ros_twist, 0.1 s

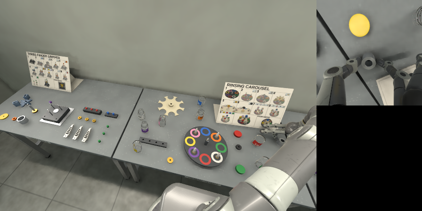R 633 -498 33, 1 3 -100, 43 90 3, 43, tips 0 -34 176, 30 124 157, 0 32 178, -30 125 157. Base. Camera 16 176 855, 64 17 -75, 25 -97 0

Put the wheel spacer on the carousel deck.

twist: {linear: {x: 0.000, y: 0.000, z: 0.000}, angular: {x: 0.00, y: 0.00, z: 0.00}}
gripper: {position: 0.022}
thumb: {thumb_x: 0.000, thumb_y: 0.017, thumb_z: 0.000}
index: {index_x: 0.000, index_y: 0.000, index_z: 0.000}
middle: {middle_x: 0.000, middle_y: -0.015, middle_z: 0.000}
ring: {ring_x: 0.000, ring_y: 0.000, ring_z: 0.000}
cmd_vel: {linear: {x: 0.000, y: 0.000}, angular: {z: 0.00}}
